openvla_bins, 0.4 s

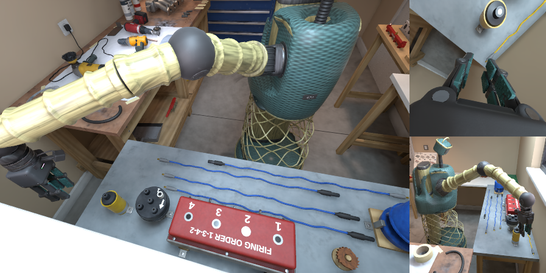R -448 165 582, 9 69 72, 18 70 -70, 30. Base. Camera 1536, -8 -61 -79

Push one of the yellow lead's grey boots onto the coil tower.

116 178 141 131 165 172 68 128 128 128
